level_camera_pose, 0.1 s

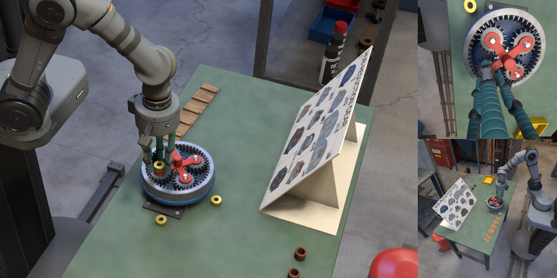R -85 1040 985, 0 100 0, 88 0 48, 34. Base. Camera 1135, 2 70 72, 100 -3 0
R479760496500600500588500548034 B500500500

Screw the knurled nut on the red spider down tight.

R479760496499600500598501520021
